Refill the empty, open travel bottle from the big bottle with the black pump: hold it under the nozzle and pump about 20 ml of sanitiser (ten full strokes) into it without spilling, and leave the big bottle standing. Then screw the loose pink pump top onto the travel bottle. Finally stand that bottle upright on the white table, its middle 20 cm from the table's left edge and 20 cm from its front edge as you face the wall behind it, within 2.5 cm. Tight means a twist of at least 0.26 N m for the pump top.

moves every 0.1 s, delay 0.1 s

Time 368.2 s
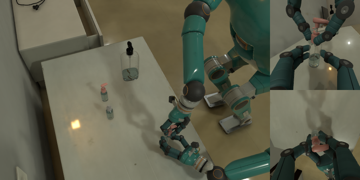C554 R536727362474595483587531539010t500486644i512516646m488511646e558647442 L533738359426507567565532569023t500520643i512481647m488480647e646717342

Lt500475490i500529485
hold
hold
hold
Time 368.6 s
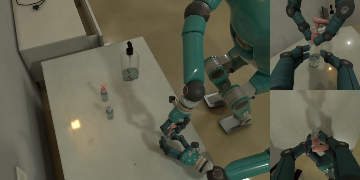C554 R536727362474595483587531539010t500486644i512516646m488511646e558647442 L533738359426507567565532569023t500520644i512481647m488480647e646717342

hold
hold
hold
hold
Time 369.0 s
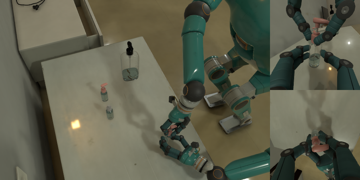C554 R536727362474595483587531539010t500486644i512516646m488511646e558647442 L533738359426507567565532569023t500521644i512481647m488480647e646717342

hold
hold
hold
hold
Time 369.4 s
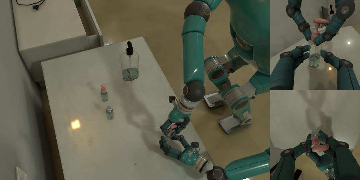C554 R536727362474595483587531539010t500486644i512516646m488511646e558647442 L533738359426507567565532569023t500521644i512481647m488480647e646717342

hold
hold
hold
hold
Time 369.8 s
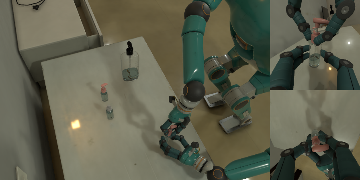C554 R536727362474595483587531539010t500486644i512516646m488511646e558647442 L533738359426507567565532569023t500521644i512481647m488480647e646717342

hold
hold
hold
hold
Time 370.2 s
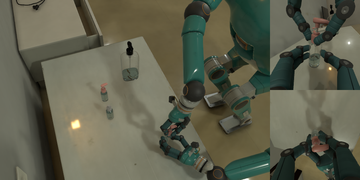C554 R536727362474595483587531539010t500486644i512516646m488511646e558647442 L533738359426507567565532569023t500521644i512481647m488480647e646717342

hold
hold
hold
Lt500475491m500529485
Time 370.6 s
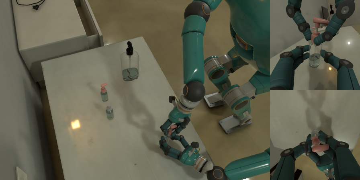C554 R536727362474595483587531539010t500486644i512516646m488511646e558647442 L533738359426507567565532569023t500521644i512481647m488480647e646717342

hold
hold
hold
hold
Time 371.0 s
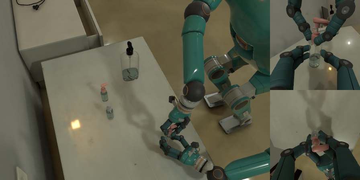C554 R536727362474595483587531539010t500486644i512516646m488511646e558647442 L533738359426507567565532569023t500521644i512481647m488480647e646717342

hold
hold
hold
hold
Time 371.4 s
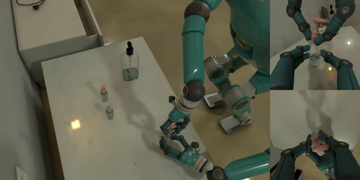C554 R536727362474595483587531539010t500486644i512516646m488511646e558647442 L533738359426507567565532569023t500521644i512481647m488480647e646717342

hold
Rt500526486m500479489
R499499500t500513495i500487495m500490496
Rt500499500i500500501m500500501
